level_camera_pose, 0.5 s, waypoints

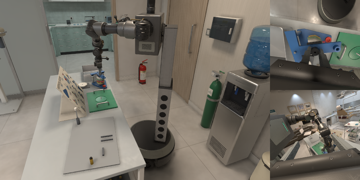R -203 234 1671, -20 7 -98, -98 2 20, 110. L -334 613 1442, 0 100 0, 25 0 -97, 27. Base. Camera 749, 0 48 88, 100 0 0
R449559668480507402402502520110 L416653610500600500525500403027 B500500500

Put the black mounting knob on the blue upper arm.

L416653610500600500524500403038
